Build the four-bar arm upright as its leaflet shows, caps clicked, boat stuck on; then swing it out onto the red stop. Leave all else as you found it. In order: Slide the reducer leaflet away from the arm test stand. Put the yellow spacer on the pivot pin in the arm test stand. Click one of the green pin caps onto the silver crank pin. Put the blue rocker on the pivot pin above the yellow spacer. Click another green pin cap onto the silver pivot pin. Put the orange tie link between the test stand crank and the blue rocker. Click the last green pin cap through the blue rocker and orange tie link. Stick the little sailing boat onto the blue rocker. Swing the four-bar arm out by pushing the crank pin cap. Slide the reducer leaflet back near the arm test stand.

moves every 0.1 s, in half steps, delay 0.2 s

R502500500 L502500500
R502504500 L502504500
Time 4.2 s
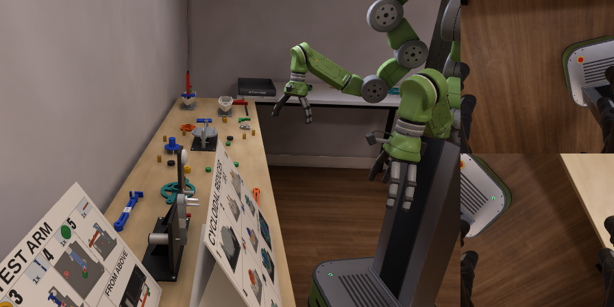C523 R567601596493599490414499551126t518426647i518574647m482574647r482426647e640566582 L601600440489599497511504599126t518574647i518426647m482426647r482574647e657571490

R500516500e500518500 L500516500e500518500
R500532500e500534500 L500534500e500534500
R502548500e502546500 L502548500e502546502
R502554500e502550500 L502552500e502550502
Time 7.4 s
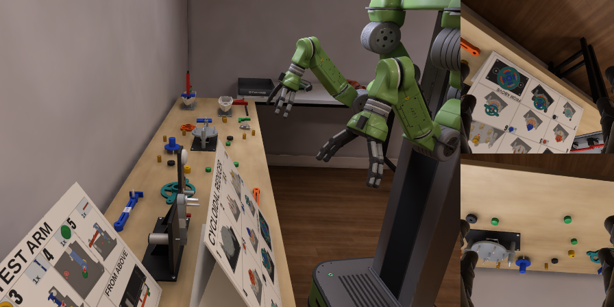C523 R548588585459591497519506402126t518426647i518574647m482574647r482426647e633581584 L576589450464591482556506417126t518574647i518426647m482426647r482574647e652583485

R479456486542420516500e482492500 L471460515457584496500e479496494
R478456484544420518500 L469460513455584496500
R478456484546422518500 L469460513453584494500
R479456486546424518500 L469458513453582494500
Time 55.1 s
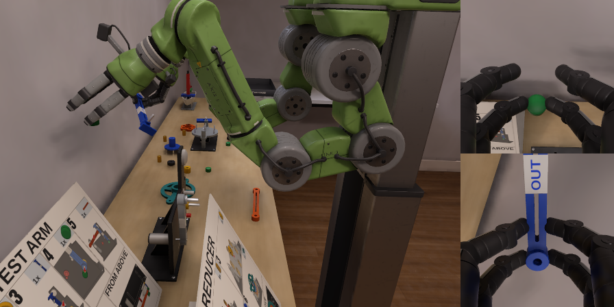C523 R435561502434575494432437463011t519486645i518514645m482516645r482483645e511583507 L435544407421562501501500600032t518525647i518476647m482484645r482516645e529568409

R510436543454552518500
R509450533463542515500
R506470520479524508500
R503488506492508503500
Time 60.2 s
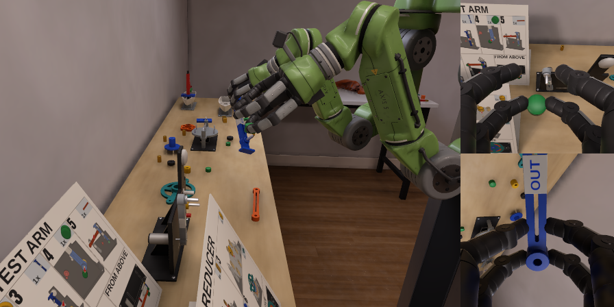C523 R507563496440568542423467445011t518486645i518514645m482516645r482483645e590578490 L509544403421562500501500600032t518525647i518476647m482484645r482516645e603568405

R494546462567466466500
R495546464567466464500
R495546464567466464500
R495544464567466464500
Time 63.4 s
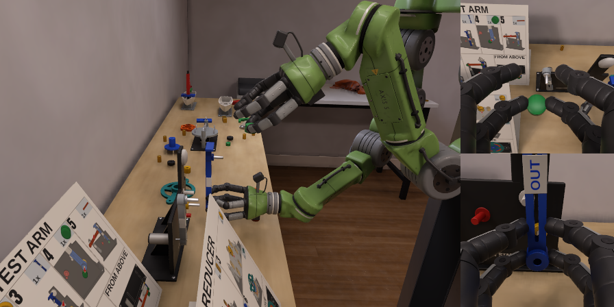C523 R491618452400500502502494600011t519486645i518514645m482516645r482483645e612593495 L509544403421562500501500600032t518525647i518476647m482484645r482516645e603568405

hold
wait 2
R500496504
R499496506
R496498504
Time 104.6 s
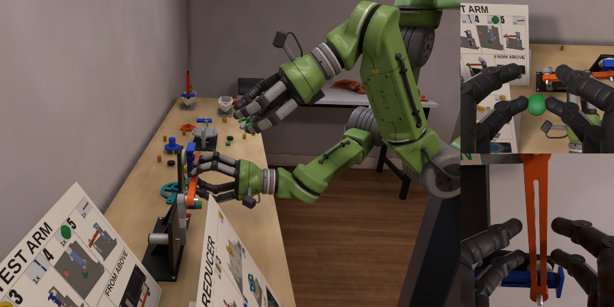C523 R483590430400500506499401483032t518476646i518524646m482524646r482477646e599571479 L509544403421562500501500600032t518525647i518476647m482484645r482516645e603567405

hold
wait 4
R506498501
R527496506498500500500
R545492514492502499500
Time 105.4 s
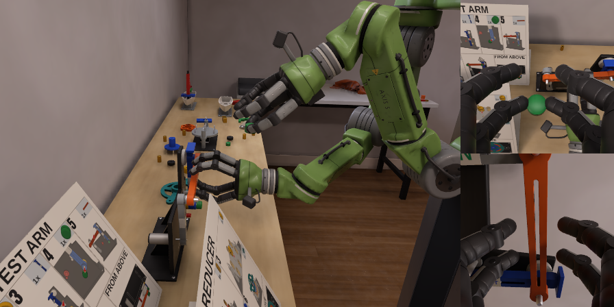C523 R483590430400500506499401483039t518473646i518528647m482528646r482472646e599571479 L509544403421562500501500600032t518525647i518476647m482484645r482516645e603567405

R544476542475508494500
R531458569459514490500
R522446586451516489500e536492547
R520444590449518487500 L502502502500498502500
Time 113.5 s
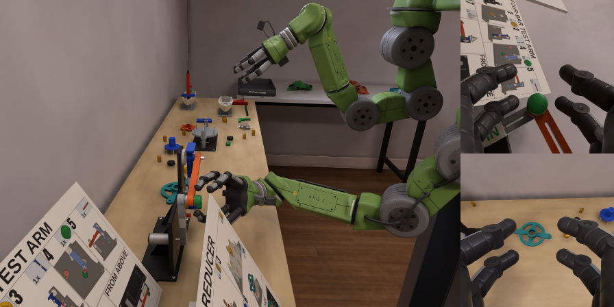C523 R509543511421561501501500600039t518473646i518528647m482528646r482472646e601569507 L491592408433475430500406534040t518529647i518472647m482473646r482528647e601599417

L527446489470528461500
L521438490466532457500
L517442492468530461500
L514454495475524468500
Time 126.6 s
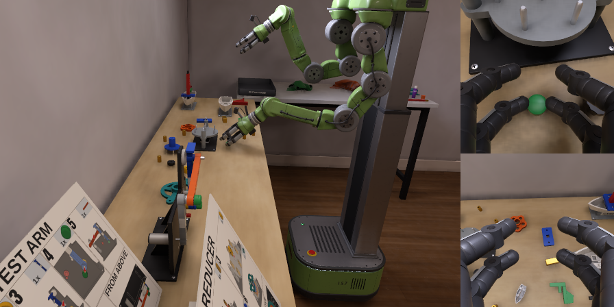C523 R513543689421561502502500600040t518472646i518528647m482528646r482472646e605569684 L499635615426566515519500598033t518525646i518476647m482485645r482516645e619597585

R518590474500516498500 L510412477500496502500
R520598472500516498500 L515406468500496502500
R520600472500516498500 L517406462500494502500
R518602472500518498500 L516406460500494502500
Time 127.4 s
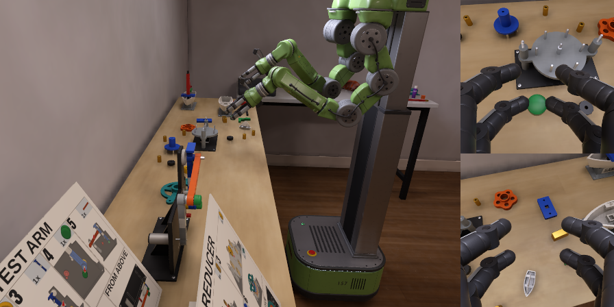C523 R520583678425563520526500597048t518468646i518532647m482532646r482468646e626587681 L504599604424565511514500599033t518525646i518476647m482485645r482516645e620592584

R520600472500516498500 L516404460498492502500
R516596474500514498500 L517404462
R512590479500514498500 L517406462500494500500
R505574487 L516404460500494502500
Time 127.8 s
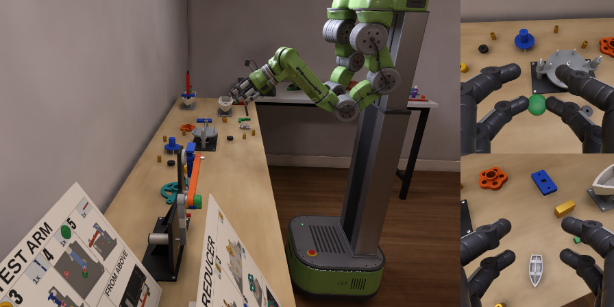C523 R523605673429564529538500593048t518468646i518532647m482532646r482468646e633592684 L507579595423563507509500600033t518525646i518476647m482485645r482516645e617587584

R500556498 L516406460500494502500
R498530502498500500500 L517408462500494502500
L517412464500494502500
L515422470498494500500
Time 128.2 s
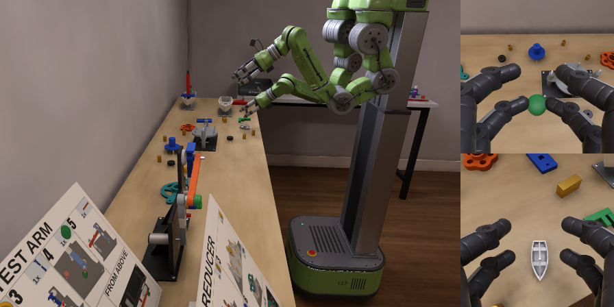C523 R524619671431564533543499590048t518468646i518532647m482532646r482468646e634595684 L510559587422562505506500600033t518525646i518476647m482485645r482516645e610580583

L512438477498494500500
L507464485
hold
hold
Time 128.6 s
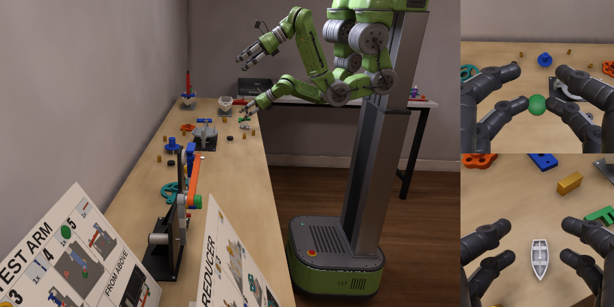C523 R524619671431564533543500590048t518468646i518532647m482532646r482468646e634595685 L512544581421562501502500600033t518525646i518476647m482485645r482516645e604571582

hold
hold
L504498502
R504498500
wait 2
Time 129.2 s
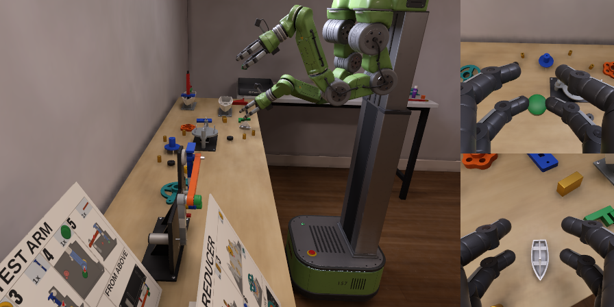C523 R524619671431564533543500590048t518468646i518532647m482532646r482468646e634595685 L512544580421562501501500600033t518525646i518476647m482485645r482516645e604570582

hold
R498514504t500504500i500495500m500496500r500504500
R497530506e502500500 Le492506499
R495540507i500496500m500496500r500504500
R495544507500502500500t500503500i500495499m500495500r500505500
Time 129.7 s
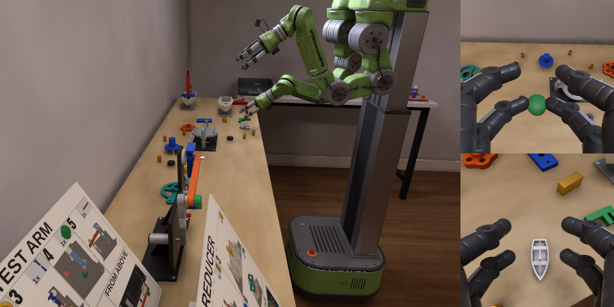C523 R523620671431565533543500590047t518468646i518531647m482531646r482469646e634595685 L512544580421562501501500600033t518525646i518476647m482485645r482516645e604570582

R494544505t500511498i500483495m500483496r500517496
R494540505t500502500i500496499m500497500r500503500
R498534504t500499501i500504501m500504501r500497501
R498524502
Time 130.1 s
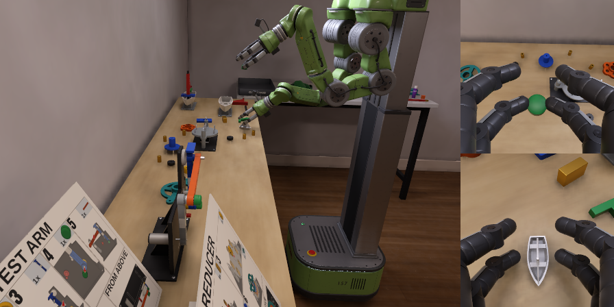C523 R522630672431565533544500590032t518474646i518523645m482523646r482476646e634596684 L512544581421562501501500600033t518525646i518476647m482485645r482516645e602570582

R500512500m500505501r500495501
Rt500499500
hold
hold
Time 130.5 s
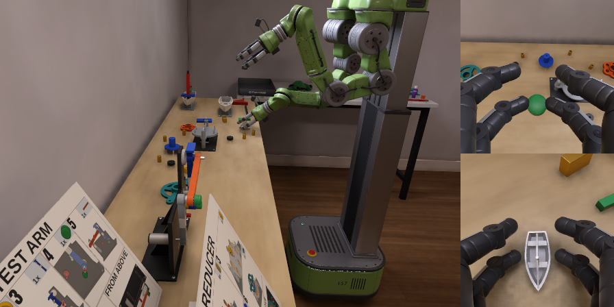C523 R521635673431565533544500590036t518474647i518526646m482526646r482474646e634597684 L512544580421562501501500600033t518525646i518476647m482485645r482516645e602570582

Rm500491502r500509502
Rm500483496r500517496
Rm500482495r500518495
Rm500482493r500518493
Rm500482492r500518492
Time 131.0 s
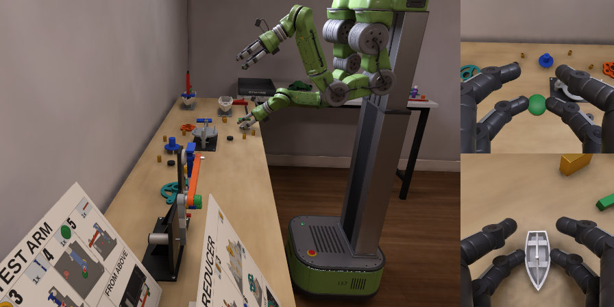C523 R521635673431565533544500590037t518473647i518526646m482518646r482482646e634597684 L512544580421562501501500600033t518525646i518476647m482485645r482516645e602570582

hold
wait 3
R502472502
R500442502500498502500
R499416506500494502500
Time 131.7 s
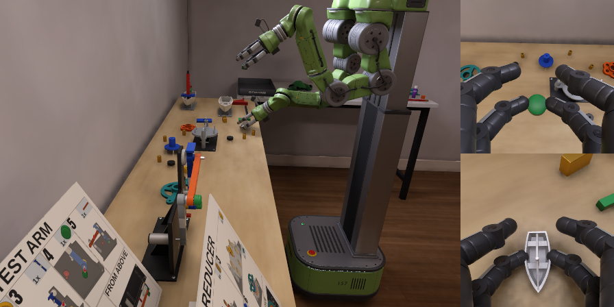C523 R521635673431565533544500590037t518473647i518526646m482517645r482483645e634597684 L512544580421562501501500600033t518525646i518476647m482485645r482516645e602570582

R497404512500490500500
R494396519500488500500
R494396521502486502500
R494394521502484502500
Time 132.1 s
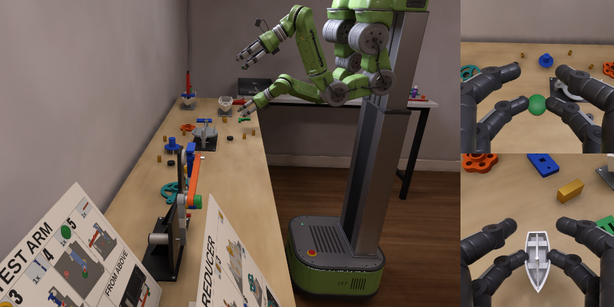C523 R520617675429564529538500592037t518473647i518526646m482517645r482483645e634595684 L512544580421562501501500600033t518525646i518476647m482485645r482516645e602570582

R494394519500484502500
R494394521500486502500
R492394521500486502500
R492392521500484500500
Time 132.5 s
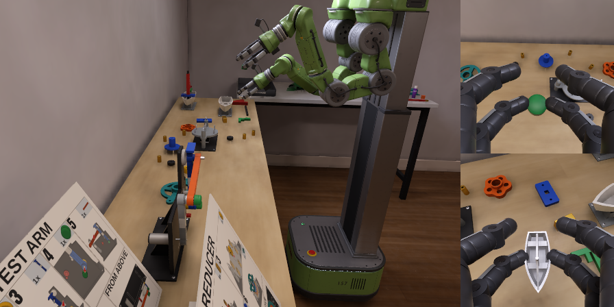C523 R518595679425563521527500596037t518473647i518526646m482517645r482483645e632591683 L512544580421562501501500600033t518525646i518476647m482485645r482516645e602570582

R494392521502484500500
R494394521502484502500
R494396519500486502500
R494394519500486502500
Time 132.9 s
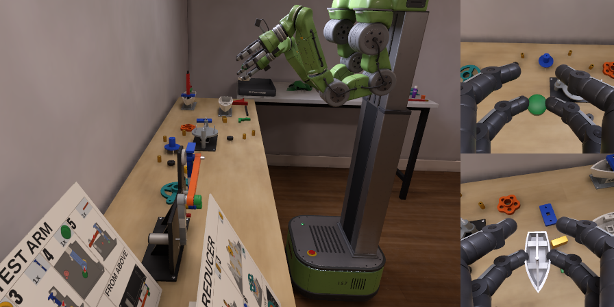C523 R517572683423563513516500599037t518473647i518526646m482517645r482483645e623585681 L512544580421562501501500600033t518525646i518476647m482485645r482516645e602570582

R494400519500486502500
R496412516500488500500e447452511
R497430514500490500500e451464511
R499460508e469480507
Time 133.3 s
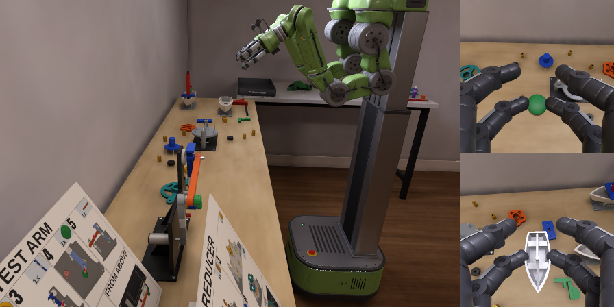C523 R515551686421562504506500600037t518473647i518526646m482517645r482483645e611575682 L512544580421562501501500600033t518525646i518476647m482485645r482516645e603570582

R502488502
hold
hold
R502498500
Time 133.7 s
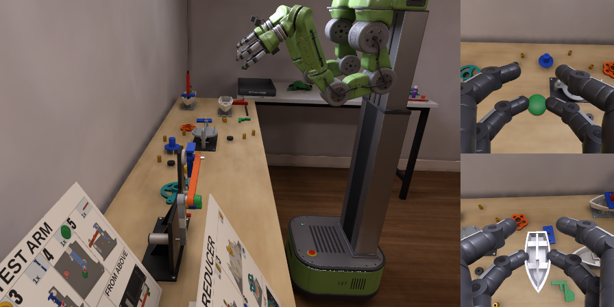C523 R514544688421562502502500600037t518473647i518526646m482517645r482483645e604570683 L512544581421562501501500600033t518525646i518476647m482485645r482516645e603570582

B500502500
B500506500
B501510500
B501514500
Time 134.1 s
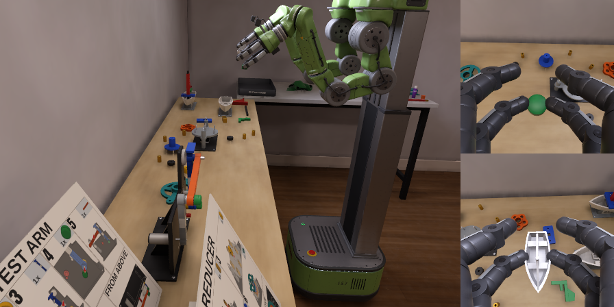C523 R514544687421562502502500600037t518473647i518526646m482517645r482483645e604570683 L512544580421562501501501600033t518525646i518476647m482485645r482516645e603570582

B501518500
B501522500
B502526500
B502529499
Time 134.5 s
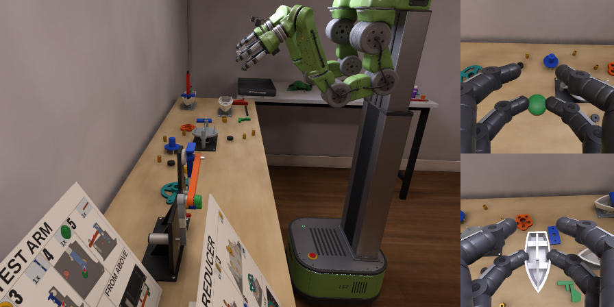C523 R514544681421562502502500600037t518473647i518526646m482517645r482483645e604570678 L512544574421562501501501600033t518525646i518476647m482485645r482516645e603570576

B502533499
B502537500
B503540500
B503543499
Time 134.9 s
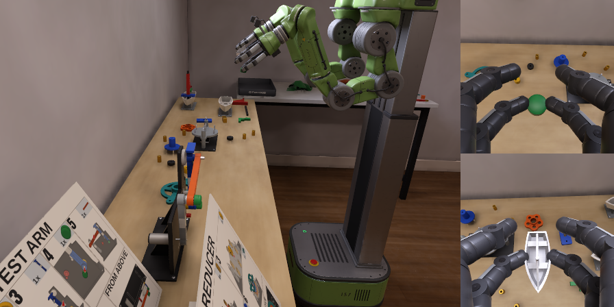C523 R513544668421562502502500600037t518473647i518526646m482517645r482483645e603570666 L510544561421562501502501600033t518525646i518476647m482485645r482516645e601570564

B503547499
B503550499
B503553500
B503555500
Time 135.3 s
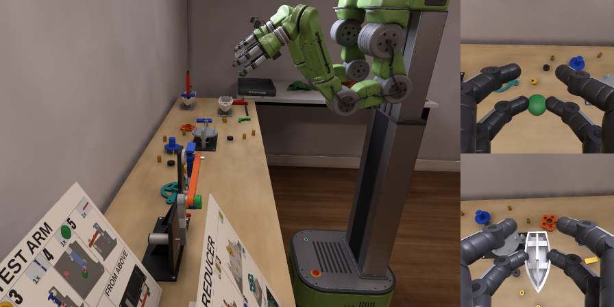C523 R511544650421562502503500600037t518473647i518526646m482517645r482483645e602570647 L509544543421562501502501600033t518525646i518476647m482485645r482516645e600570546

B504558499
B504560499
B504563499
B504565499
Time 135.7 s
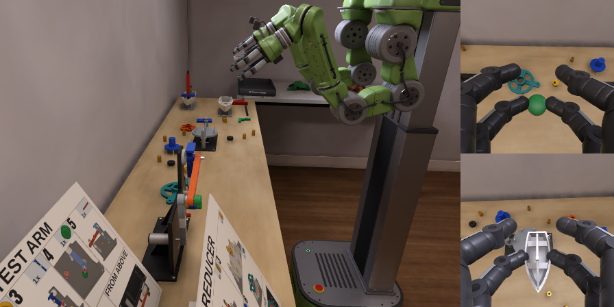C523 R509544626421562502503500600037t518473647i518526646m482517645r482483645e600570624 L507544519421562501502501600033t518525646i518476647m482485645r482516645e598570523

B504566499
B504568500
B505569500
B505570499
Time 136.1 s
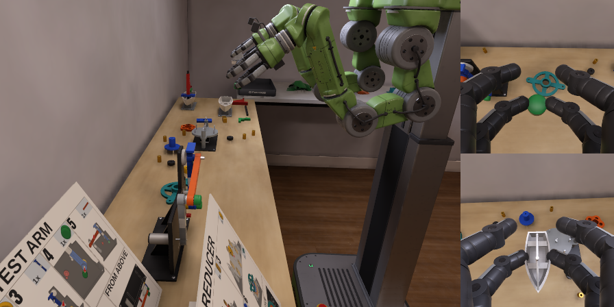C523 R507544598421562502503500600037t518473647i518526646m482517645r482483645e597570597 L504544492421562501502501600033t518525646i518476647m482485645r482516645e595570496

R502500500500498500500 B504571499
R502500500 B504571499
B505571499
B505572499
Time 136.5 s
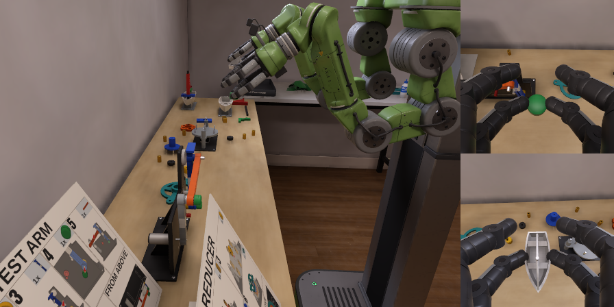C523 R504544569421562502502500600037t518473647i518526646m482517645r482483645e595570568 L501544462421562502502500600033t518525646i518476647m482485645r482516645e592570466

B504572499
B504572499
B505571499
B505570499
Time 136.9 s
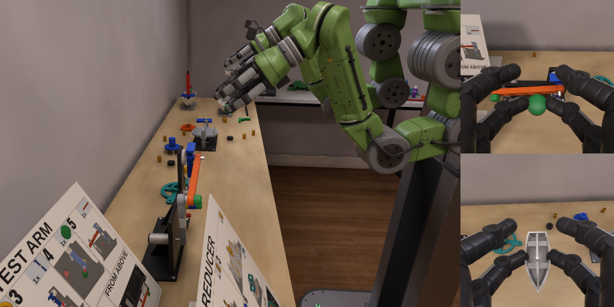C523 R502544539421562502503500600037t518473647i518526646m482517645r482483645e592570537 L498544432421562502503500600033t518525646i518476647m482485645r482516645e589570436

B504569499
B504568499
B504567500
B504565500
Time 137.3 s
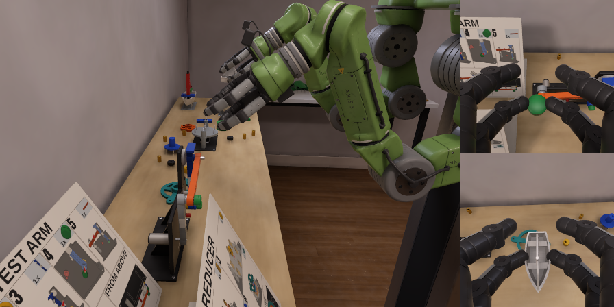C523 R499544509421562502503500600037t518473647i518526646m482517645r482483645e589570508 L495544402421562502503500600033t518525646i518476647m482485645r482516645e586570406

B504563499
B504561499
B504558499
B504556500
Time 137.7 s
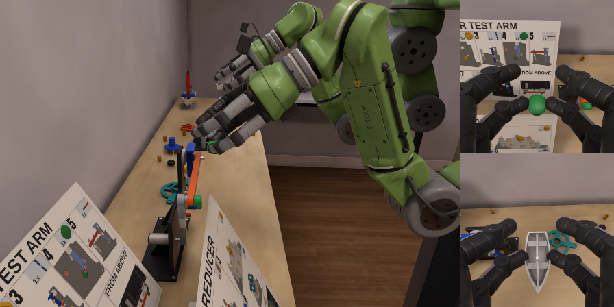C523 R496544482421562502503500600037t518473647i518526646m482517645r482483645e587570480 L492544375421562502503500600033t518525646i518476647m482485645r482516645e584570378

B503553500
B503550499
B503547499
B503544499
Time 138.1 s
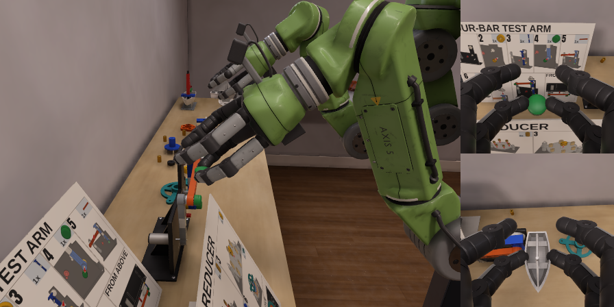C523 R494544459421562503503500600037t518473647i518526646m482517645r482483645e584570456 L490544352421562502503500600033t518525646i518476647m482485645r482516645e581570354

B502541500
B502538500
B502534500
B502530499
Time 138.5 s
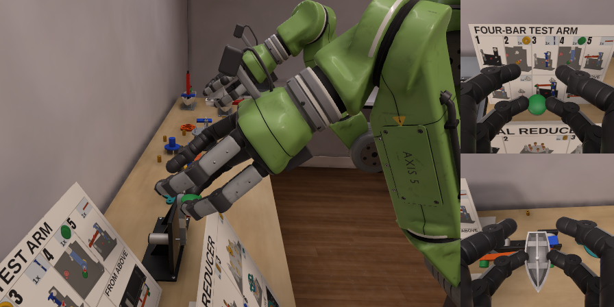C523 R492544441421562503503500600037t518473647i518526646m482517645r482483645e583570437 L488544334421562502503500600033t518525646i518476647m482485645r482516645e579570336

B502526499
B502522500
B501518500
B501515500
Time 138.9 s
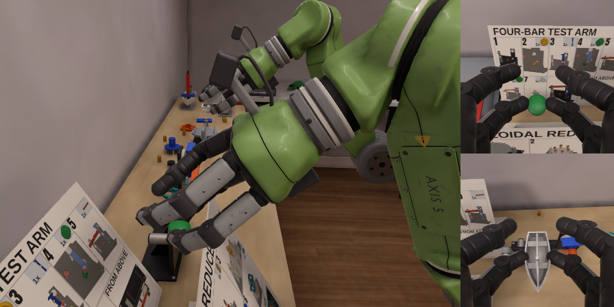C523 R491544428421562503504500600037t518473647i518526646m482517645r482483645e581570424 L487544322421562503504500600033t518525646i518476647m482485645r482516645e578570323

B501511500
B500506500
hold
hold
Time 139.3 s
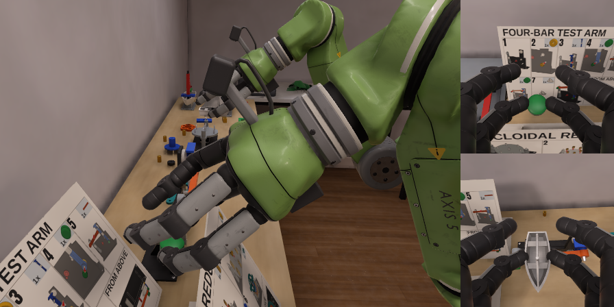C523 R490544423421562503504500600037t518473647i518526646m482517645r482483645e580570418 L486544316421562503504500600033t518525646i518476647m482485645r482516645e577570316

hold
hold
hold
hold
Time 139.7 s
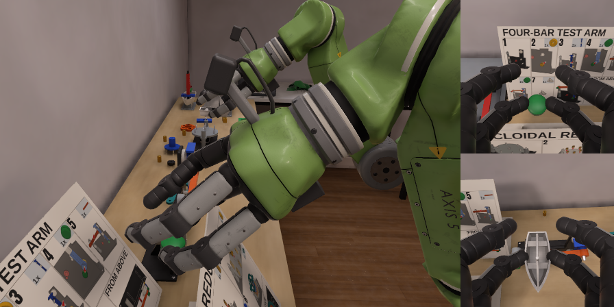C523 R491544423421562503504500600037t518473647i518526646m482517645r482483645e581570417 L486544317421562503504501600033t518525646i518476647m482485645r482516645e577570316

hold
hold
hold
L507502530495506509500
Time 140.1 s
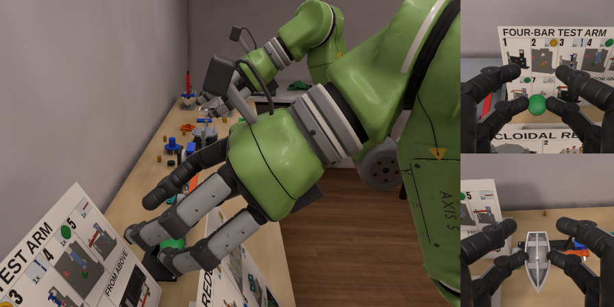C523 R490544423421562503504500600037t518473647i518526646m482517645r482483645e581570417 L486544316421562503504500600033t518525646i518476647m482485645r482516645e577570316

L512504559490510517500
L516508583484516522500
L517510597480518526500
L518512605479520530500
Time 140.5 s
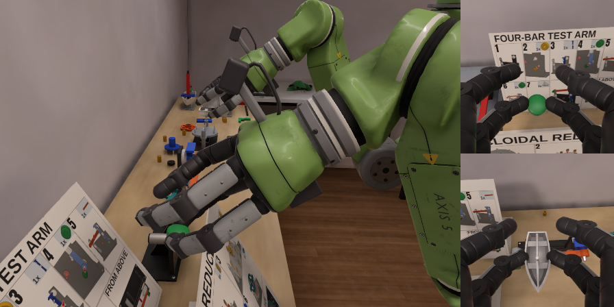C523 R490544423421562503504500600037t518473647i518526646m482517645r482483645e581570417 L487544324417555503508506599033t518525646i518476647m482485645r482516645e580573318

L518514607479522532500
L516514607481522530500
L516518607481522530500
L518520607479522530500
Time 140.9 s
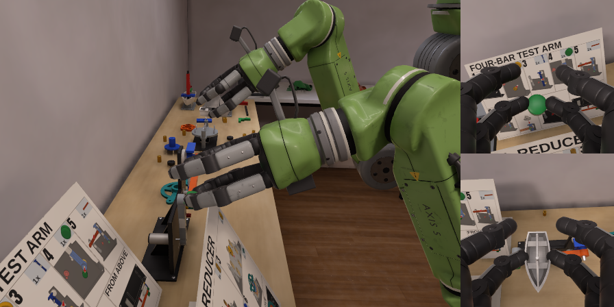C523 R491544423421562503504500600037t518473647i518526646m482517645r482483645e581570417 L491547347408537509519525595033t518525646i518476647m482485645r482516645e590583321

L518522607479522530500
L516524605479522530500
L516528603481522530500
L516532603481522530500
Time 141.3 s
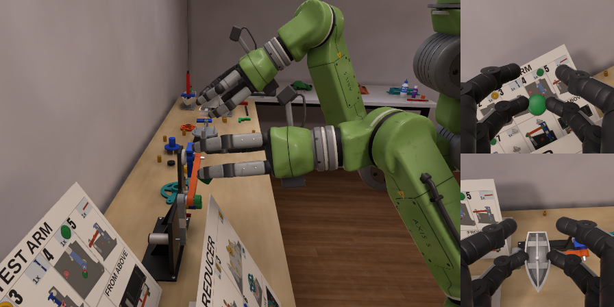C523 R490544423421562503504500600037t518473647i518526646m482517645r482483645e581570417 L494550370404519519525544586033t518525646i518476647m482485645r482516645e596589320

L513534601481522530500
L513538601479520530500
L513540599479520530500
L513540599480520528500
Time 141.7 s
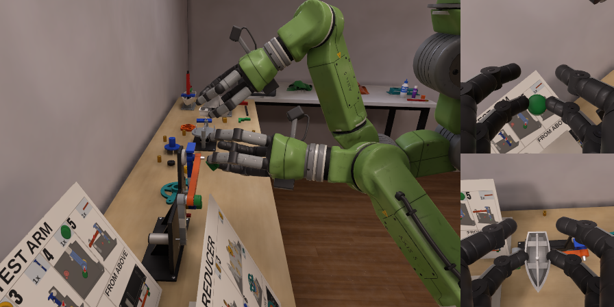C523 R490544423421562503504500600037t518473647i518526646m482517645r482483645e581570417 L497557392405502532526561574033t518525646i518476647m482485645r482516645e598594320

L513542597480522528500
L511546595480522528500
L511548593480520528500
L511548595480520528500
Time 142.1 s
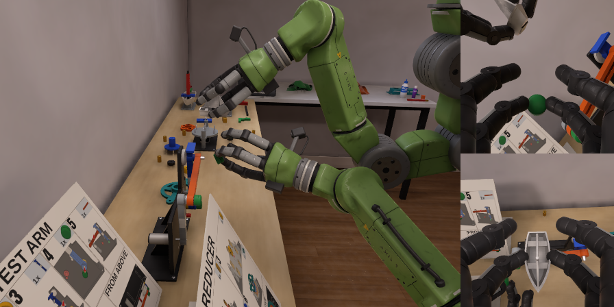C523 R491544423421562503504500600037t518473647i518526646m482517645r482483645e581570417 L500565414412488546521577561033t518525646i518476647m482485645r482516645e596596323

L509550594480518528500
L507550592480518526500
L506550590480518526500
L502546584482518524500
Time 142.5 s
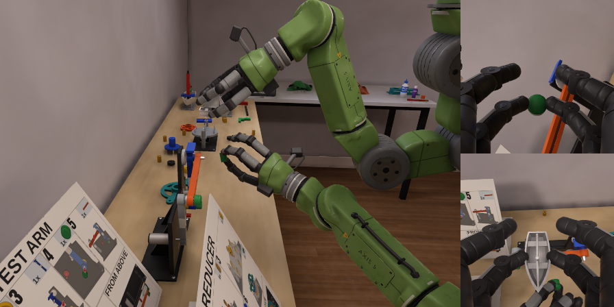C523 R491544423421562503504500600037t518473647i518526646m482517645r482483645e581570417 L504575435422478559511588547033t518525646i518476647m482485645r482516645e592598331

L493540571484516520500
L474524541489510513500
L461508514
L470498497
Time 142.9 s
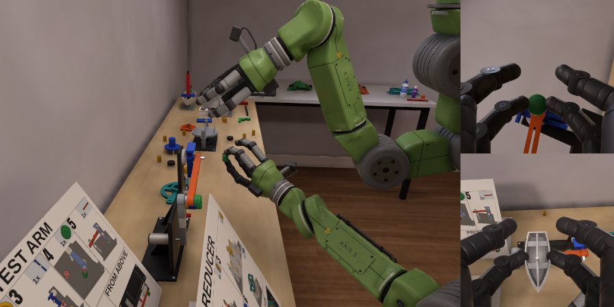C523 R491544424421562503504500600037t518473647i518526646m482517645r482483645e581570417 L504585453434475571501594535033t518525646i518476647m482485645r482516645e586598341

hold
hold
hold
hold
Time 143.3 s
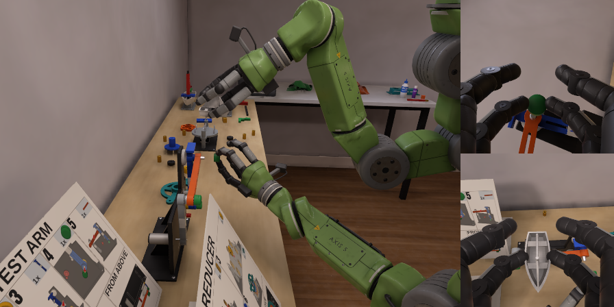C523 R490544423421562503504500600037t518473647i518526646m482517645r482483645e581570417 L500585454435475572501594534033t518525646i518476647m482485645r482516645e582597344

hold
L500496496
L500494496
hold
hold
